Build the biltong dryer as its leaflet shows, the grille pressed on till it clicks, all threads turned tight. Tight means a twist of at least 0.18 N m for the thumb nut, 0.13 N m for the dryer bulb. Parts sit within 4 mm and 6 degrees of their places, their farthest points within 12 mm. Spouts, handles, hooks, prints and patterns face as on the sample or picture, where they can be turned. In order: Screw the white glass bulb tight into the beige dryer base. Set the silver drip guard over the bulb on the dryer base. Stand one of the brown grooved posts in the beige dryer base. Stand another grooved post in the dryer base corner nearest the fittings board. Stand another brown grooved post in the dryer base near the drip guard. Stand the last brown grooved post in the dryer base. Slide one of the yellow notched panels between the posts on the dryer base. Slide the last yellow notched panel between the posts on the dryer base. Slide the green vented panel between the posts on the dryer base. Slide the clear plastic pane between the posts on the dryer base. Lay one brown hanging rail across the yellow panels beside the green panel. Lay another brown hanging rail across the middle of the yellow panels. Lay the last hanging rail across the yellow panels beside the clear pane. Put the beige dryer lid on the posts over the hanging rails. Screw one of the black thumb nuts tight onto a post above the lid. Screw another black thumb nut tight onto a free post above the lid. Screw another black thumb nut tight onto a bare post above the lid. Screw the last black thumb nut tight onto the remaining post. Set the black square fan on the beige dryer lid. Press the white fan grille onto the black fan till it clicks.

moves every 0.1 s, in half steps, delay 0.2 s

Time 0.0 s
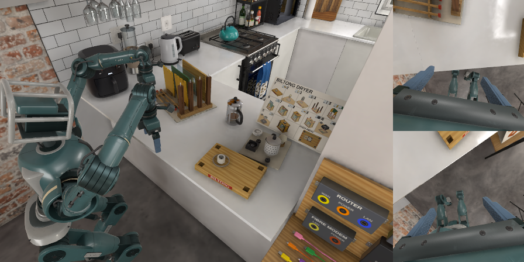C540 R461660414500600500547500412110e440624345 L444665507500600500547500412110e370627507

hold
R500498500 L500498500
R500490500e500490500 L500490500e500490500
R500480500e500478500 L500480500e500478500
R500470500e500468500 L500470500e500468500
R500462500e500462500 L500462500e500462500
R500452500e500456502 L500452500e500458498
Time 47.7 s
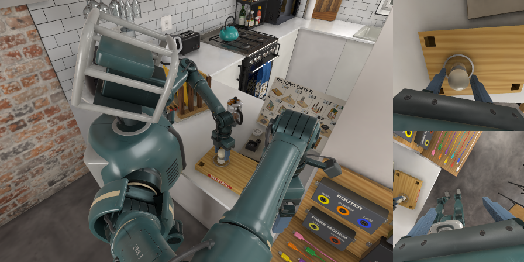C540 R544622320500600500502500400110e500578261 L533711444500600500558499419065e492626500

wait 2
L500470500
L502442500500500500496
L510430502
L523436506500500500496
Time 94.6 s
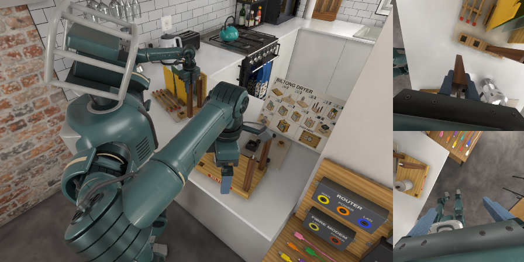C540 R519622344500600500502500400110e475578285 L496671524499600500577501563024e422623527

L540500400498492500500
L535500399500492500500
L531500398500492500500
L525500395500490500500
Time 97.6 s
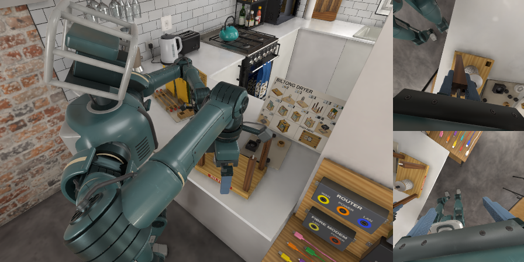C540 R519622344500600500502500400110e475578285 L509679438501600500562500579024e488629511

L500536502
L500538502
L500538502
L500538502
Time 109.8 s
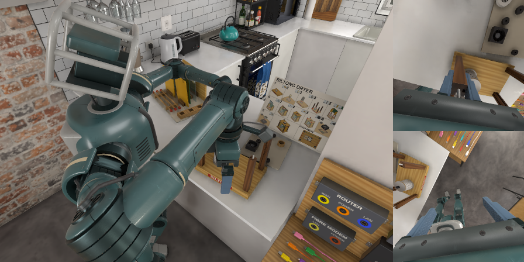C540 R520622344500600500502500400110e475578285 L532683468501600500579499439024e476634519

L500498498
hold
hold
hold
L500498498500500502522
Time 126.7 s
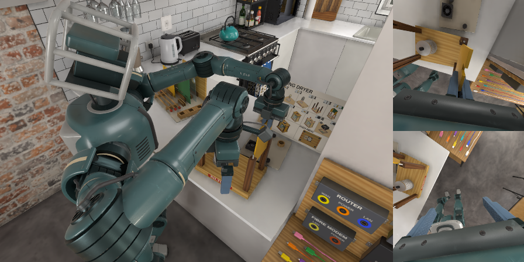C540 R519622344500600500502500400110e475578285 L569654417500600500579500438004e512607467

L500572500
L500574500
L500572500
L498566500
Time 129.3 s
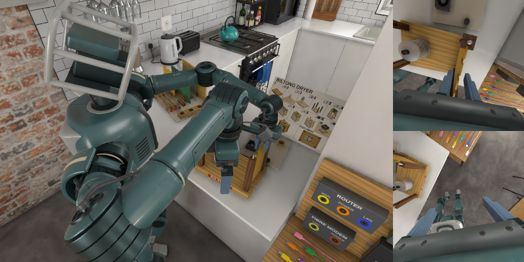C540 R519622344500600500502500400110e475578285 L568671417500600500579500438026e513613468

L500484500
L500500500
hold
hold
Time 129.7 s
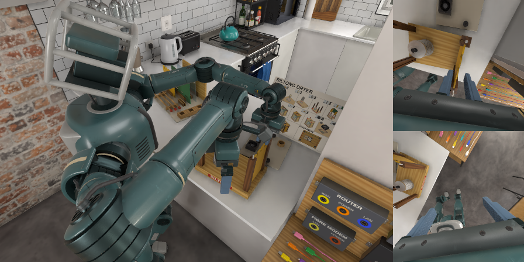C540 R520622344500600500502500400110e475578285 L569664416500600500579500438026e513611468

B499504500
B498511500
B496520500
B494526500
B492531500
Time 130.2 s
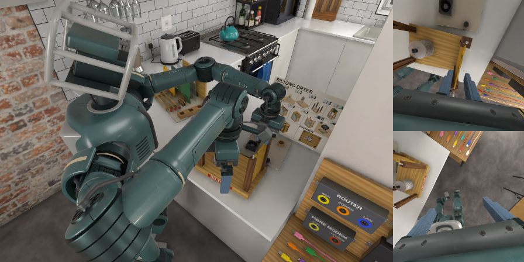C540 R519622345500600501502501400110e474578286 L568664418500600500579500438026e513611470

B492533500
B492533500
B493530500
B494526500
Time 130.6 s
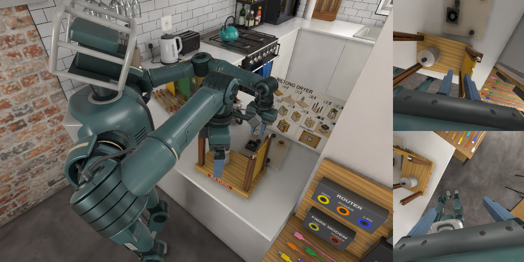C540 R515622359500600500502500400110e470578302 L564664432500600500579500438026e508611485

B495520500
B497512500
hold
hold
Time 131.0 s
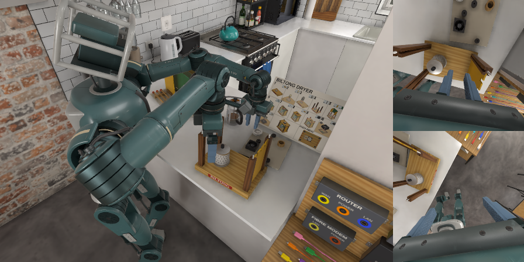C540 R512622370500600500502500400110e468578311 L562664443500600500579500438026e506611494

L477502537500492500500 B500500500
L451504579500484500500
L438504605500480500500
L437504600500480500500
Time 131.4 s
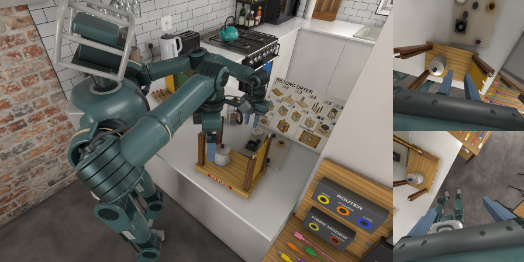C540 R513622369500600501502501400110e468578311 L559664447500600500581500441026e503611504

L440506595500478500500
L440506595500478500500
L438506598500480500500
L438504598500480500500
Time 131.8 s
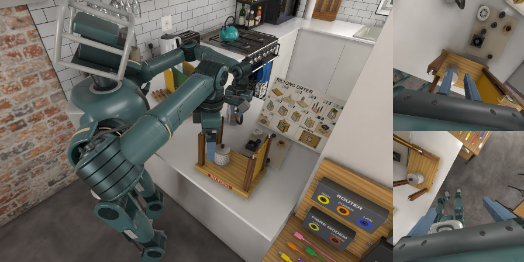C540 R512622370500600500502500400110e468578311 L546665468501600500589499454026e491611525

L440504597500480502500e420506573
L440504597502480502500e417506564
L440506595502480502500
L440506595500480500500
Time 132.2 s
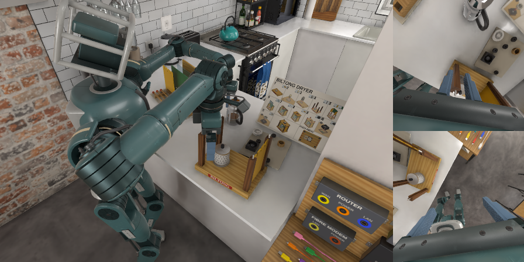C540 R512622370500600500502500400110e468578311 L533666489501600500595498467026e474613541

L440506595500480500500
L440504597500480500500
L442504595500480500500
L442506595502480500500
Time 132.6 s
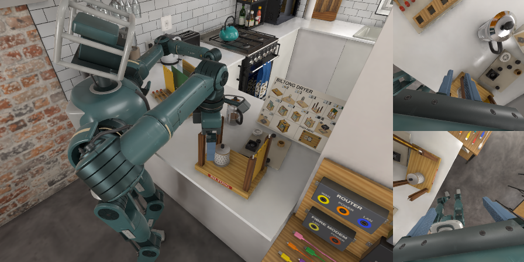C540 R512622370500600500502500400110e468578311 L522667506502600500598498480026e459617549

L440506595502480500500
L440506595500480500500
L440506595500480500500
L440506595502480500500
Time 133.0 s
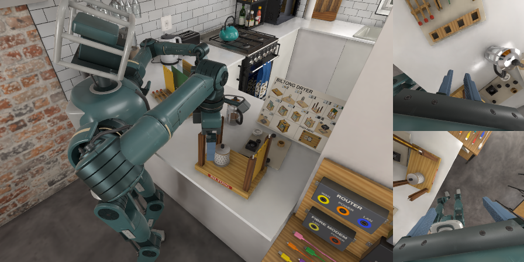C540 R512622370500600500502500400110e468578311 L508668529502600501600498496026e434625555

L442504595502480500500
L442506595500480500500e435524490
L442506595500480500500e441526489
L442506595500480500500e453526488
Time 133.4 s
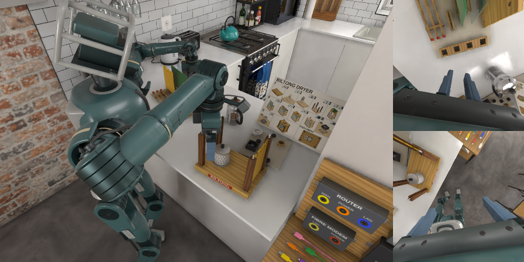C540 R512622370500600500502500400110e468578311 L496669549502600501599498511026e419630554

L440506597502480500500
L442504595502480500500
L440506595502480500500
L442504595500480500500
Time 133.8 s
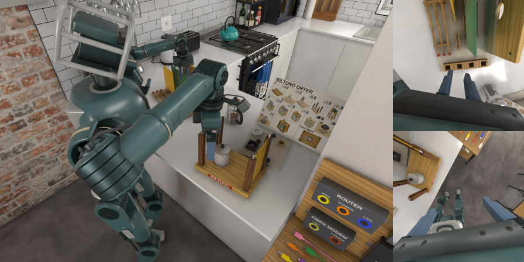C540 R512622370500600500502500400110e468577311 L483671569503600502597497525026e410634551

L442506597500480500500e489508496
L442506597500480500500
L442504595502480500500
L444504594502482498500
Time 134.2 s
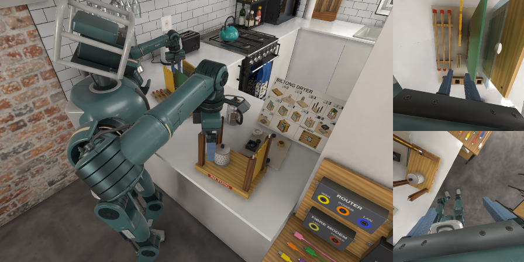C540 R512622370500600500502500400110e468578311 L471672590502600501592497539026e407635550

L448504584502482498500
L459504572502486500500
L476502542502492500500e515498505
hold
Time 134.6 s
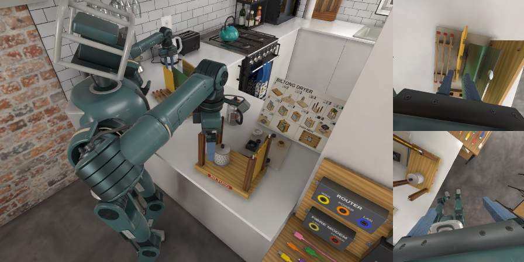C540 R512622370500600500502500400110e468578311 L459673608503600502586497551026e409632551

hold
hold
hold
hold
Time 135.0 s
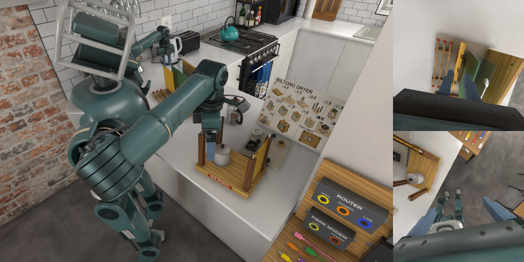C540 R512622370500600500502500400110e468578311 L457673611503600502585496553026e410633552

L500524502
L499548504
L499562504500498500500
L500560502
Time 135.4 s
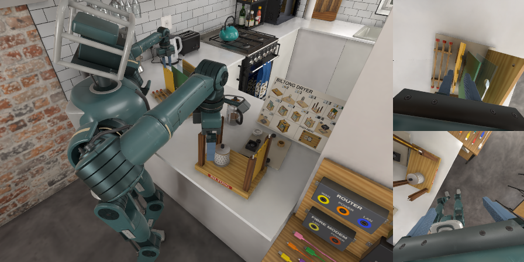C540 R512622370500600500502500400110e468578311 L457678612503600503585496553026e409633551

L500558500e496510497
L500552498e498514498
L500532498
L500512500
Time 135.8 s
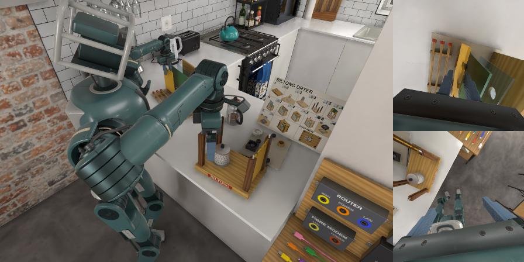C540 R512622370500600500502500400110e468578311 L457690612503600503584496554026e409635551

hold
L500500500500500500474
hold
hold
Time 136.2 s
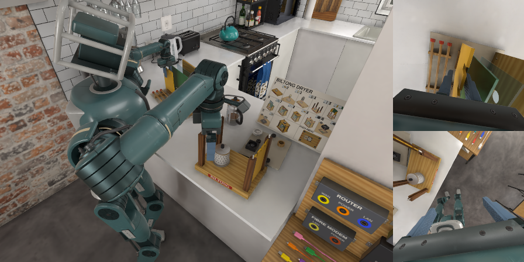C540 R512622370500600500502500400110e468578311 L457691612503600503584496554023e409635551

hold
hold
hold
hold
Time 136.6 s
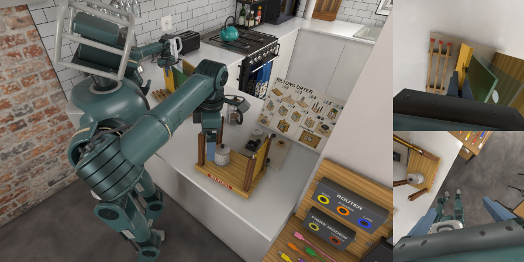C540 R512622370500600500502500400110e468578311 L457691612503600503584496554004e409635551

hold
L501470496
L504442487500504502500
L518440455500510502500
L531454420500518502500e472510489
L537462405500522500500e468514486
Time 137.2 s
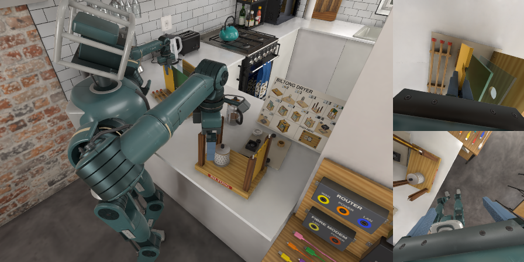C540 R512622370500600500502500400110e468578311 L458684610502600503585496552004e407634551

L540464402498522500500e477510490
L540466400498522500500
L540466400498522500500e492486499
L540466400498522502500e496474501
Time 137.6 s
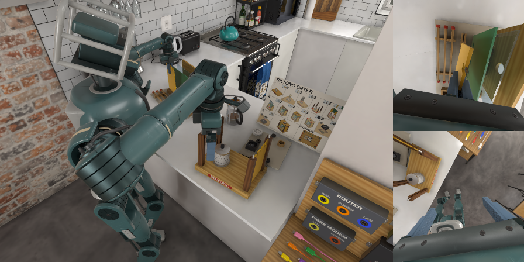C540 R512622370500600500502500400110e468578311 L465676591502600503592497539004e402636548

L540466400498522502500e503472505
L543464398500522500500e513472508
L543464398500522500500e519476509
L541466398498522500500
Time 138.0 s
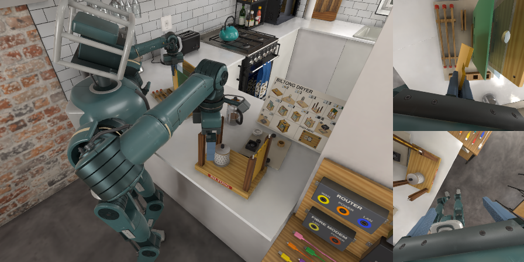C540 R512622370500600500502500400110e468578311 L473669570502600502597498524004e402630549

L540466400498522500500
L540466402498524502500
L540464402498524502500
L540466402498522500500
